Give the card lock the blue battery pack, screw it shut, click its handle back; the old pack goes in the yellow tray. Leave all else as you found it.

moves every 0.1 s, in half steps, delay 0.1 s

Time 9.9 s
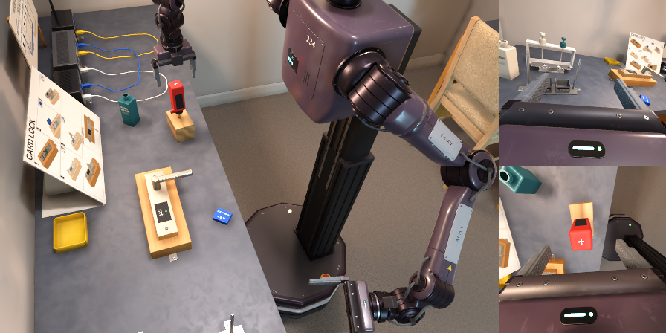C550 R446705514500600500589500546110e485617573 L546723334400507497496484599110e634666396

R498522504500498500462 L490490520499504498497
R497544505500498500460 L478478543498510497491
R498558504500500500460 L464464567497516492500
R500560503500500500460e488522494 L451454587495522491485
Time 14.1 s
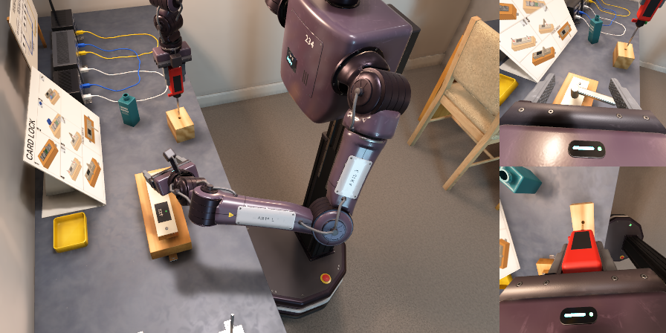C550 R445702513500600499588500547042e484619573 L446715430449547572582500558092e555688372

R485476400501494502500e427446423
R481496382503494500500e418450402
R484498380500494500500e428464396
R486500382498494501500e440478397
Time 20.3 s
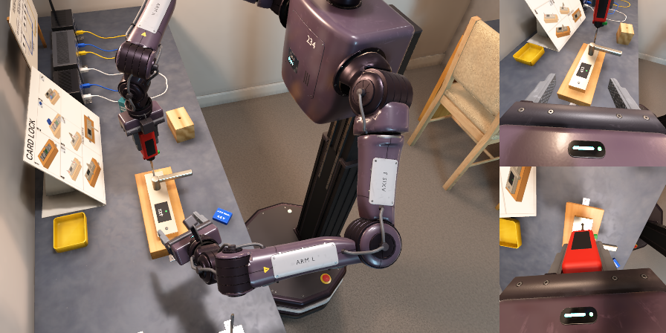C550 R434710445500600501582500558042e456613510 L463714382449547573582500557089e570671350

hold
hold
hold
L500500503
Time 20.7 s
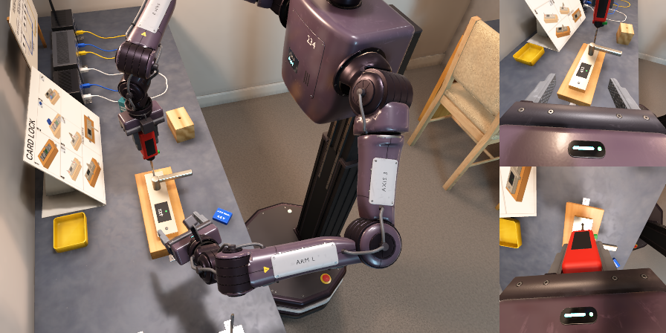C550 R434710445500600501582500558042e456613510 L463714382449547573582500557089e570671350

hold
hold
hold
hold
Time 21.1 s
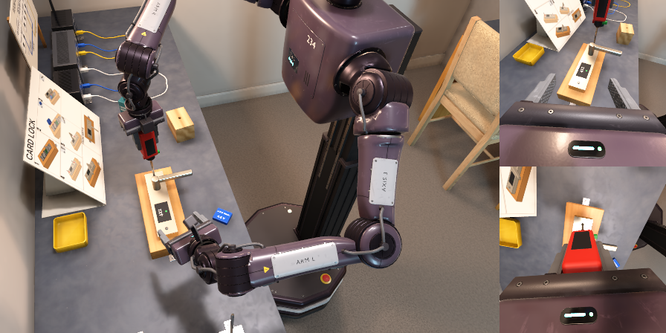C550 R434710445500600501582500558042e456613510 L463714382449547573582500557089e570671350

hold
hold
hold
hold
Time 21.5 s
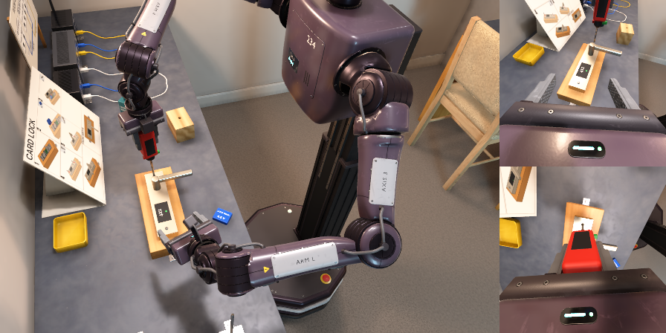C550 R434710445500600501582500558042e456613510 L463714382449547573582500557089e570671350

hold
L497500502
L495500504
hold
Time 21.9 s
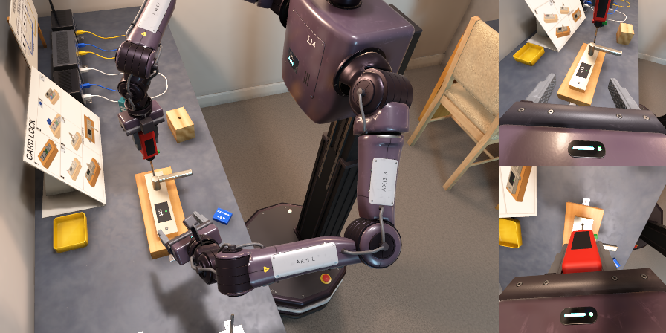C550 R434710445500600501582500558042e456613510 L463714382449547573582500557089e570671350

hold
hold
hold
hold
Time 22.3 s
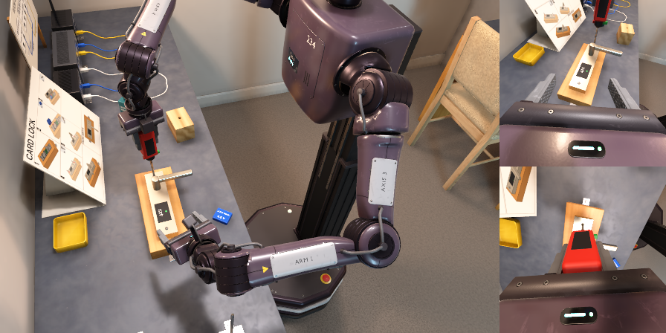C550 R434710445500600501582500558042e456613510 L463714383449547573582500557089e569671350

hold
hold
hold
hold
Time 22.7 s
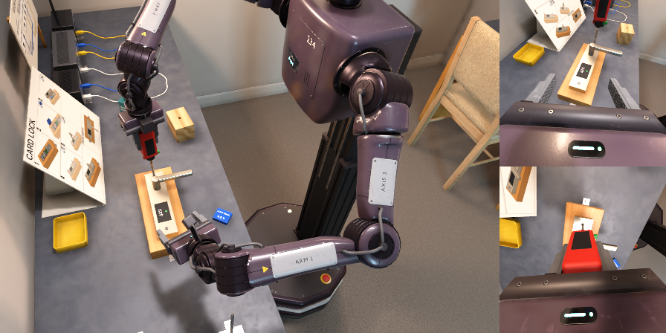C550 R434710445500600501582500558042e456613510 L463714383449547573582500557089e569671350

hold
hold
R504502505
R504482505
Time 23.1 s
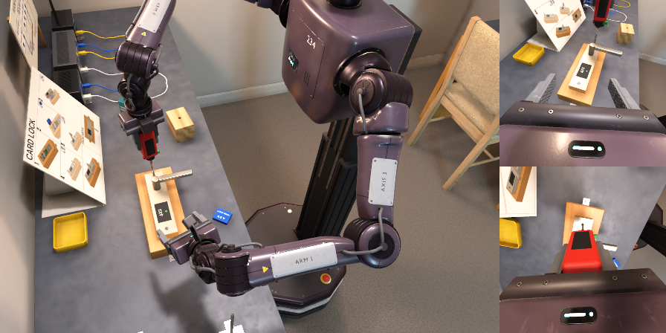C550 R434709445500600501582500558042e456613510 L463714383449547573582500557089e569671350

R503454500
R508428491e508460491
R519418470e516444465
R529422439e523438439 L507498502
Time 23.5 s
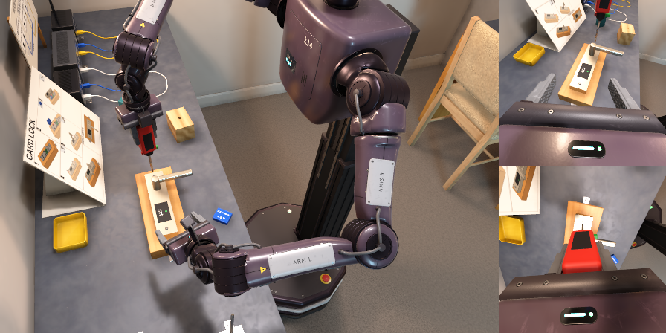C550 R434699443500600500582500558042e458604509 L462714383450547573582500557089e570671350

R533444410500502500500e528454409
R537472389e527486392
R541494384e529512385
R542504385e538522386
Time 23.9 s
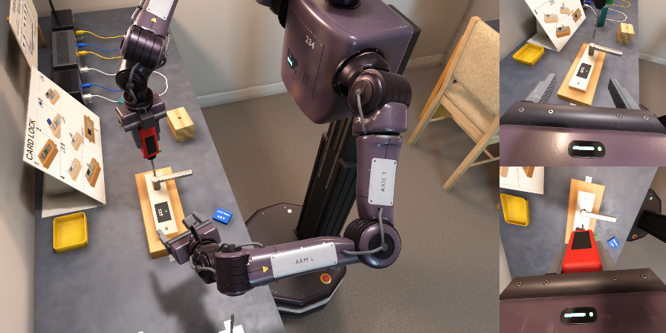C550 R441690426500600500582500557042e462599494 L463714382449547573582500557089e570671350

R541522397e543534393
R536536413
R527544443
R512542473
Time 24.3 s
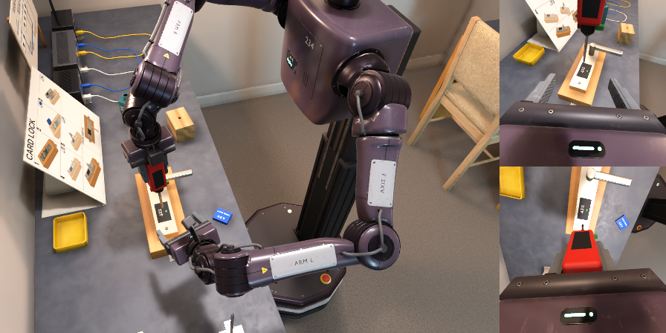C550 R450696400501600500582499557042e472607469 L463714382449547573582500557089e570671350

R502524496498502501500
hold
hold
hold
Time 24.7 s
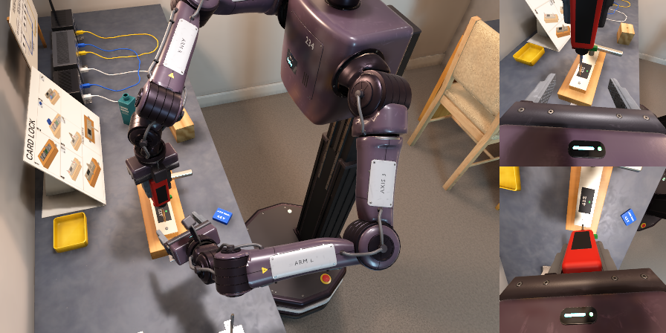C550 R450701398500600500583500556042e473609468 L462715382450547573582500557089e570671350

hold
R502498503
R501500504
R501500507
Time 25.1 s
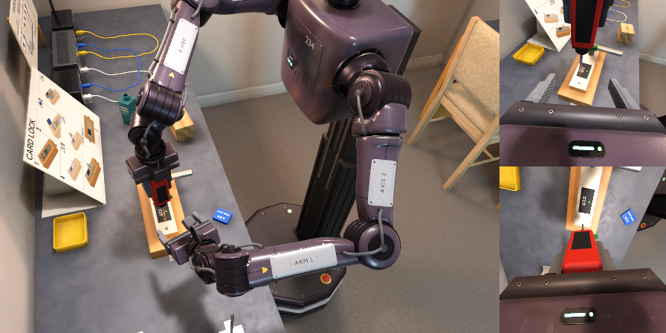C550 R451701398500600500583500556042e473610467 L463715382449547573582500557089e570671350

hold
hold
hold
hold
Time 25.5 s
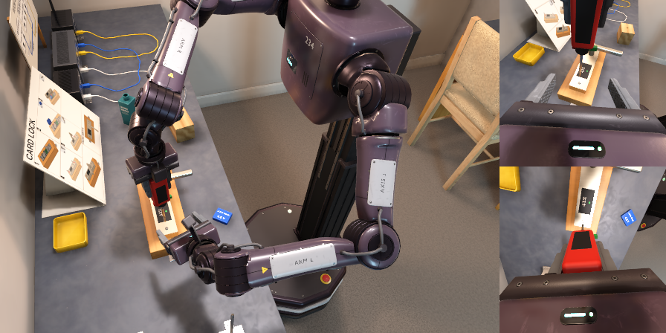C550 R450701398500600500583500556042e472610468 L462715382450547573582500557089e570671350

R502516503
R504536505
R502538506
R501526504
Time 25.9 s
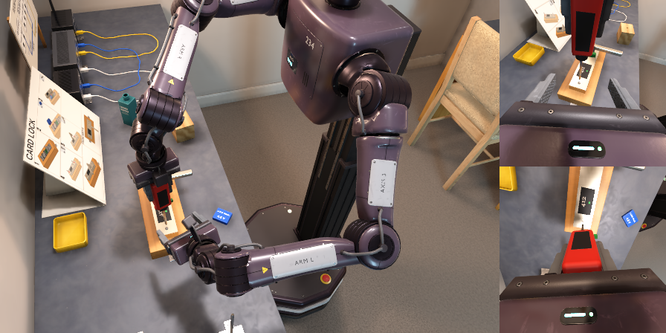C550 R450707398500600500583500556042e472614467 L463715382450547573582500557089e570671350

R502516503
R504510505
R502508506
R504508505
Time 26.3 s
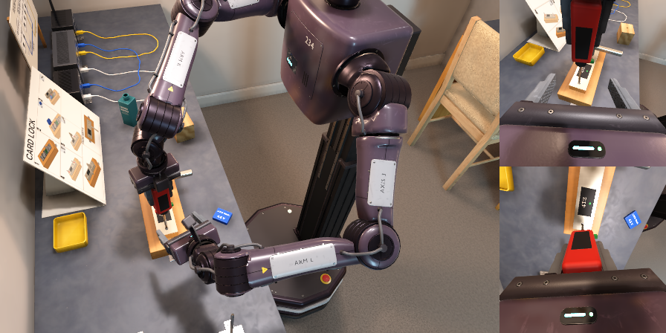C550 R450710398500600500583500556042e472615466 L463714383449547573582500557089e570671350

R502512503
R502516503
hold
hold
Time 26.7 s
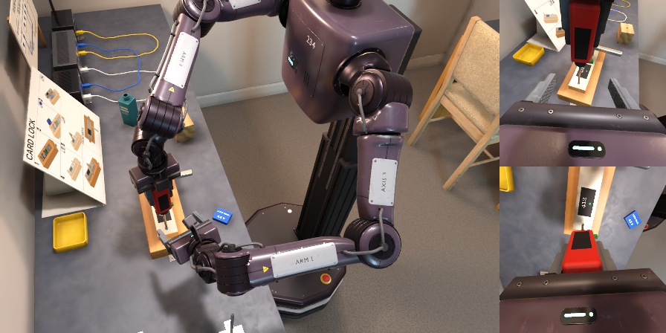C550 R450710398500600500583500556042e473616466 L463714383449547573582500557089e570671350

hold
hold
hold
R502518503
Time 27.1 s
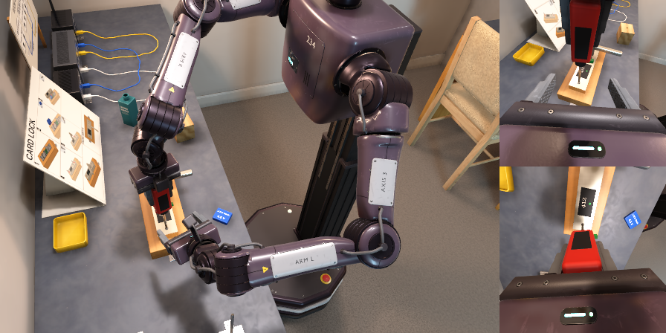C550 R450710398500600500583500556042e473616466 L463715383449547573582500557089e570671350

hold
hold
hold
hold
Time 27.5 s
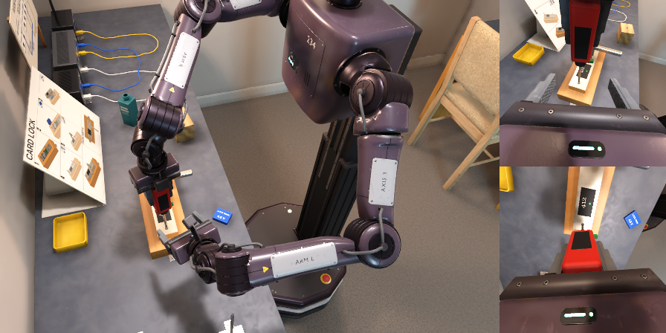C550 R450710398500600500583500556042e473616465 L463714383449547573582500557089e569671350

hold
hold
hold
hold
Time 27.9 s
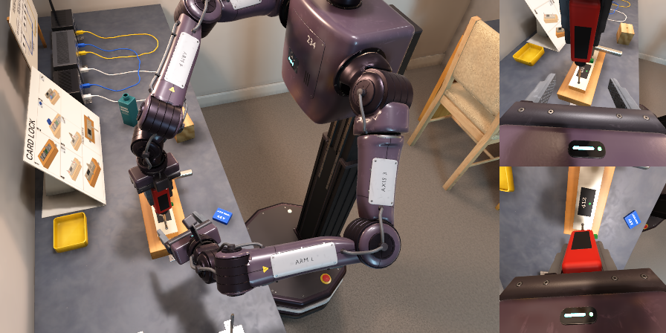C550 R450710398500600500583500556042e473616465 L463714383449547573582500557089e569671350

hold
hold
hold
hold
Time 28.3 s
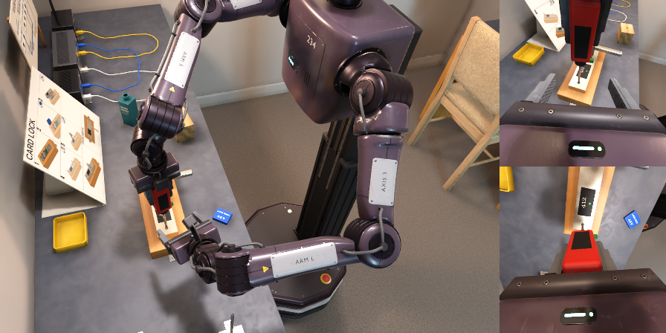C550 R450710398500600500583500556042e473616465 L463714383449547573582500557089e569671350

hold
hold
hold
hold
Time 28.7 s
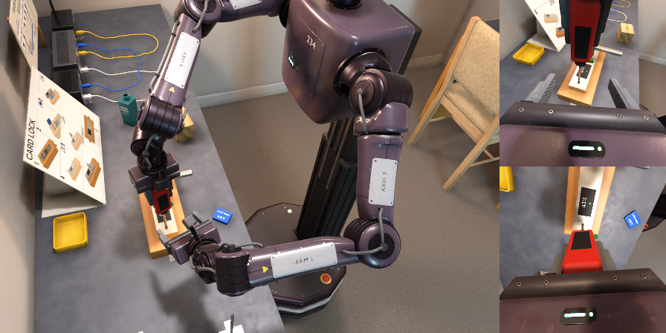C550 R450710398500600500583500556042e473616465 L463714383449547573582500557089e569671350

hold
hold
hold
hold
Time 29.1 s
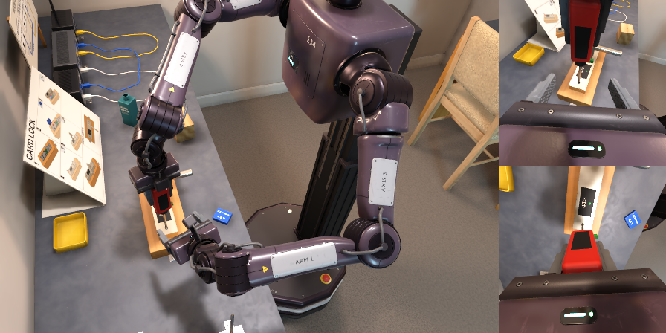C550 R450710398500600500583500556042e473616465 L463714383449547573582500557089e569671350

R504508505
R504494505 L498500504
R501474504 L488498517
R502452503 L478496533
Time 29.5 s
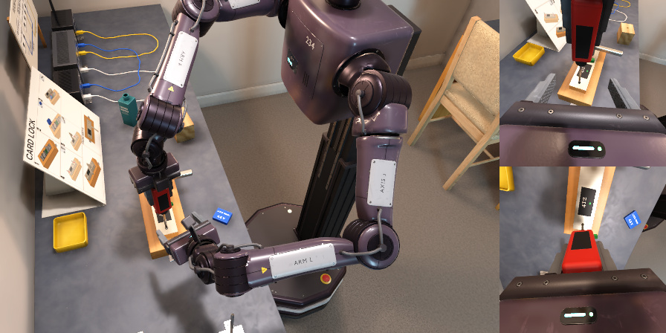C550 R450708398500600500583500556042e472614467 L461715383450547573582499557089e569672351

R504450505 L466496547
R505464506 L458498556
R504482505 L455498559
L456498550
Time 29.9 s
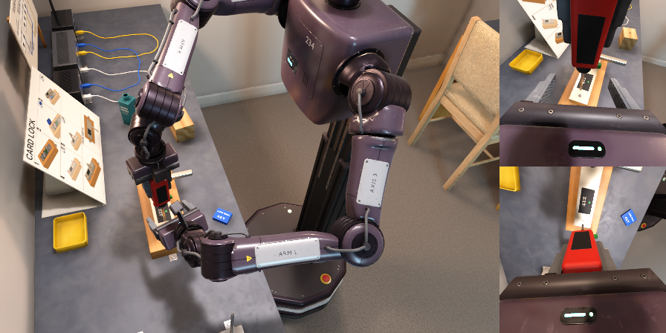C550 R451701398500600500583500556042e472610468 L452714394450547573582500557089e561675354

L465500530500502500500
L477500510
L483498498
L488496494
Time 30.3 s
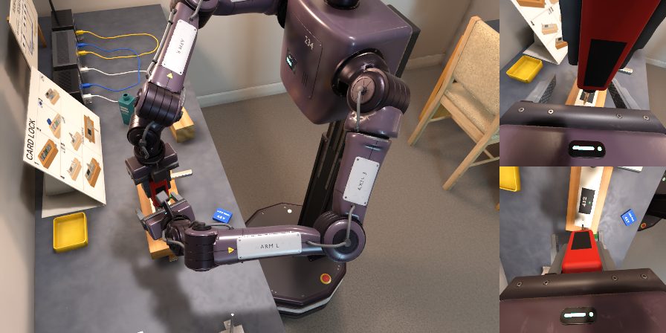C550 R450701398500600500583500556042e473610467 L446715398450547573583499556089e555675356

L493498495
L500498500
L515500503
L530498499
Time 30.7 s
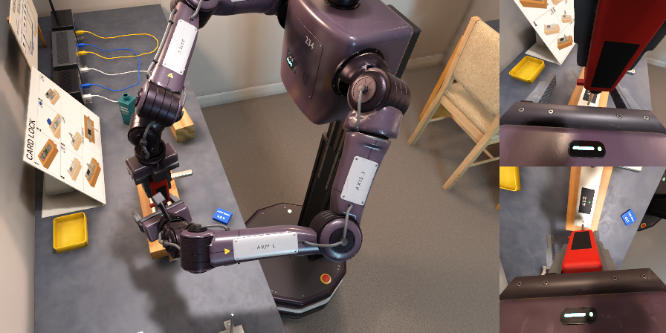C550 R450701398500600500583500556042e472610467 L445714397450546573583500556089e553674356

L547498478
L555498459e540494483
L546498458e531494488
L533498471500500500500
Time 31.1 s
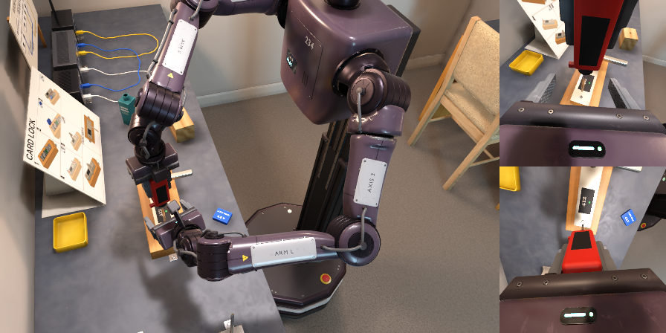C550 R451701398500600500583500556042e472610467 L456714389450547573583500557089e564674353

R499496506 L516498488
L506500501
hold
hold
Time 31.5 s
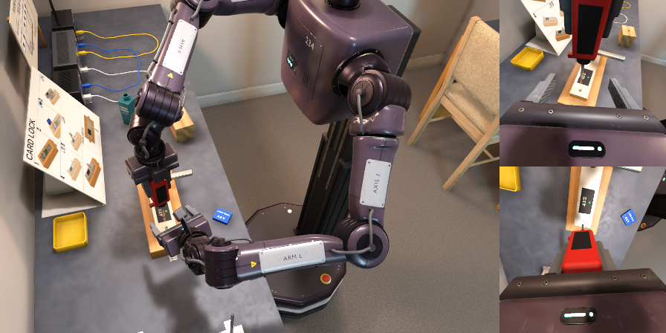C550 R450701398500600500583500556042e472610468 L457715387450547573583500557089e565673352

hold
hold
R504496505 L505498503
R504494505 L505498503
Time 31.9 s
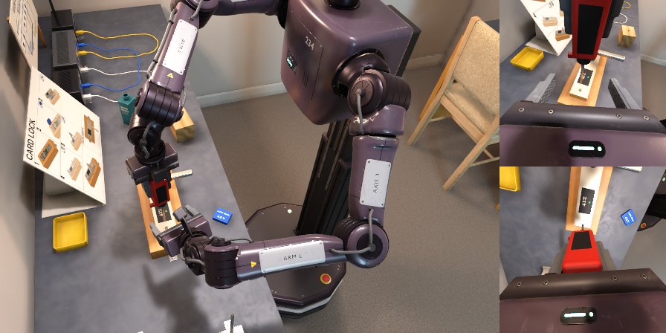C550 R450701398500600500582500557042e472610468 L458715387450547573583500556089e565673352

hold
hold
hold
R501488527e491486515 L498500517497490500492
R501476556e473472547 L492504532496480498474
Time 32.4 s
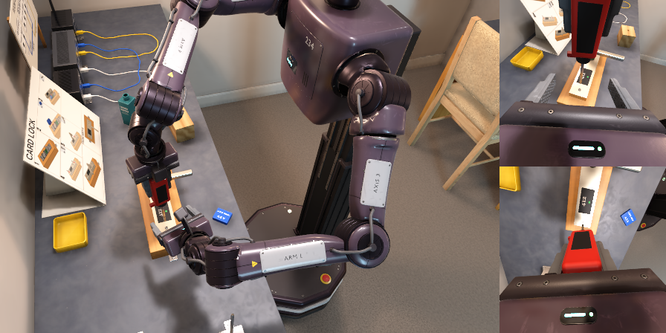C550 R450700398500600500583500556042e472610468 L458715387450547573583500556089e566673352

R498462588500502500500e461464579 L487508551495468497500
R498456611500504500500e460462601 L481510566493456495464
R498454624499504498500e465464611 L477510571495450494500
R498458626500504497500e478464611 L478510569496448495481
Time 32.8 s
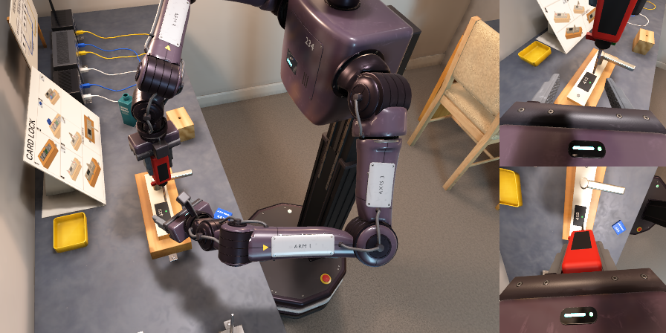C550 R450693418499600500583501555042e462600492 L454717399434551555564500577062e576682361

R496468628502504499500e488470611 L479512567496446495500
R496478628502504499500e497478612 L481512566497446492500
R497486625502504499500e503490610 L482512565497450492500
R496490621e510498607 L484512564498452494500
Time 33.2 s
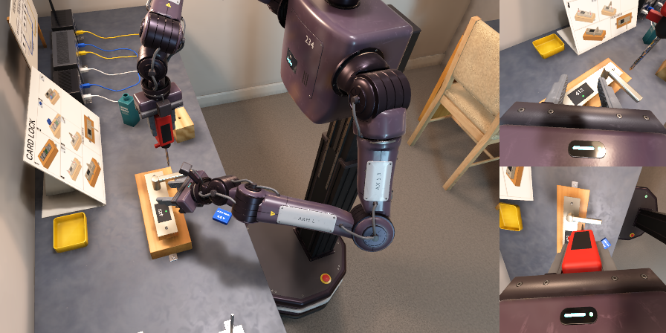C550 R448687445500600500585500552042e461595519 L449719413421556525529499596051e578692377

R498498614500502500500e515504600 L487512561498454494500e458526553
R497502606500504500500e520510594 L489510560499456493500e427510527
R499508605e524516588 L491512556498458491500e397500518
R497516609502504499500e531524590 L491514556498456491500e369490524
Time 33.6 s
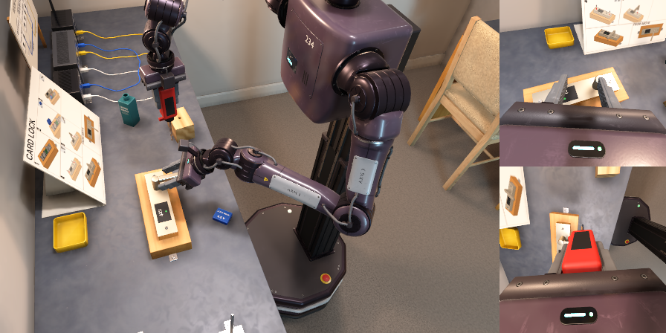C550 R447687470500600499586500550042e466597541 L446722426421561497495498600051e565696385

R496526615e537532593 L491512553498458494500e362480535
R498536616501504502500e543540591 L494506541498468497500e388474532
R499544615501504502500e547548585 L497502525498480497500e423476522
R503548610500504500500e549552576 L500498510499490498500e461486513
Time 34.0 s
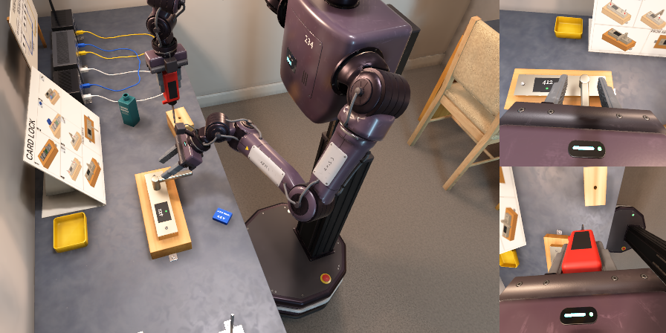C550 R446695495500600500588500548042e476606562 L444725436427564477469499595051e541691390

R501546596
R502536570503502500500
R502522544503502500500
R500506520
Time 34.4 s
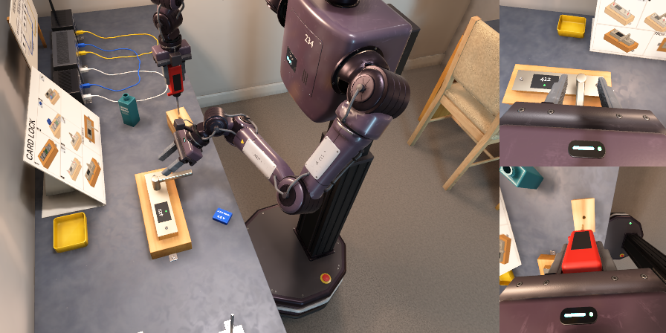C550 R446704514500600500589500546042e485615573 L444724437428564474467500594051e540690391

hold
R502496499
R503496498
hold
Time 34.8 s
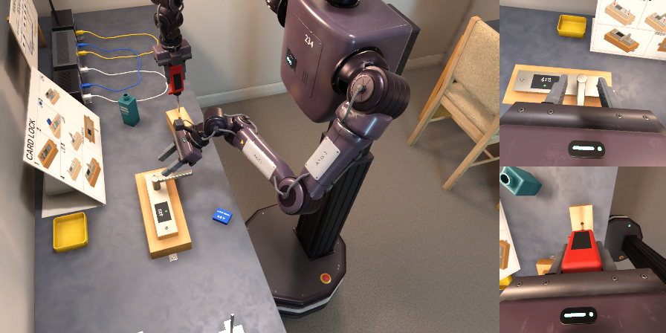C550 R445705516500600500589500546042e485615573 L444725437428564474467500594051e540690391

hold
R502496496 L503498498
R502496493
hold
L503498498
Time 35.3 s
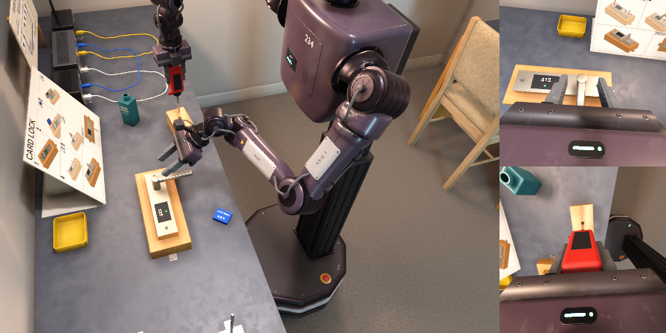C550 R445705515500600500589500546042e485615573 L443725437428564474467500594051e540690391

hold
hold
R504508499 L496514498500500500497e502502499
R503520498500498500500 L487530493e503502498
R503522498e493514498 L480544490e503502498
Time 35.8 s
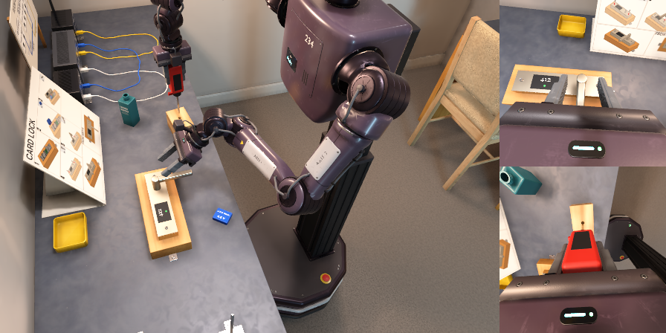C550 R445707515500600500589500546042e484616573 L442727436428564474466500594051e540690390

R502516499 L477552490e507504505
R503512500 L480548490
R504508499 L485538494
R506512501 L492526496
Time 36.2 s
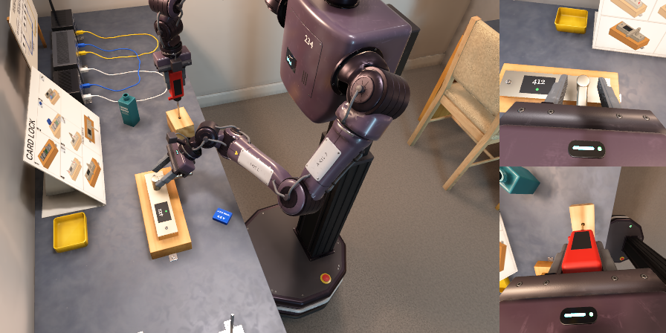C550 R445711515500600500588500547042e483618572 L437738434428564474466500594051e541691392

R504514499 L498516497501500502497
R503518498e494512499 L498506497
R502522499 L500500497
R503528500
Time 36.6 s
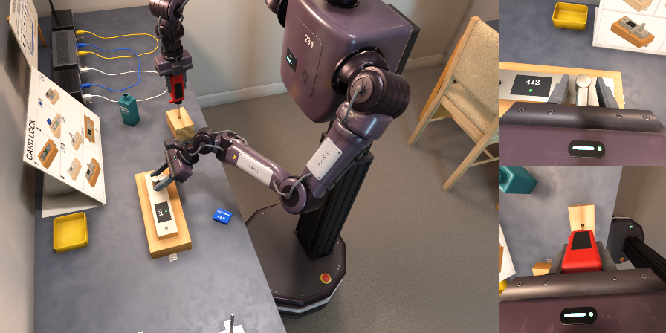C550 R445715515500600500588500547042e483619572 L436741434428564474466500594045e541691393

R503530498e493516498
R503530498e493520498
R504528499
R504520499
